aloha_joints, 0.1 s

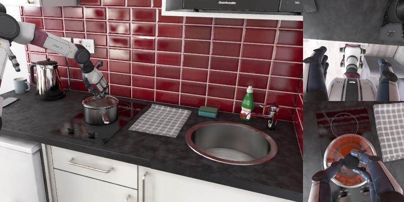R joints 159 -16 -28 93 44 -38 54, 689 -331 148, 45 -12 -89, -9 -99 9, 34, tips 0 -31 145, 23 2 147, 0 20 146, -23 2 142. L joints 158 13 73 86 -38 -93 156, 460 11 295, 0 0 -100, 0 -100 0, 126, tips 0 76 145, 23 -74 147, 0 -74 147, -23 -74 147. Torso joints 143. Camera -440 -1010 587, 88 32 -35, 35 -94 2
[2.763, 0.231, 1.271, 1.505, -0.656, -1.629, 2.725, 1.00, 0.000, 0.076, 0.145, 0.023, -0.074, 0.147, 0.000, -0.074, 0.147, -0.023, -0.074, 0.147, 2.767, -0.280, -0.497, 1.624, 0.768, -0.661, 0.950, 0.27, 0.000, -0.031, 0.145, 0.023, 0.002, 0.147, 0.000, 0.020, 0.146, -0.023, 0.002, 0.142, 0.143]

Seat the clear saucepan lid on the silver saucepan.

[2.764, 0.231, 1.272, 1.503, -0.656, -1.631, 2.724, 1.00, 0.000, 0.076, 0.145, 0.023, -0.074, 0.147, 0.000, -0.074, 0.147, -0.023, -0.074, 0.147, 2.765, -0.288, -0.492, 1.629, 0.770, -0.654, 0.952, 0.17, 0.000, -0.032, 0.145, 0.023, 0.003, 0.147, 0.000, 0.021, 0.146, -0.023, 0.003, 0.142, 0.143]
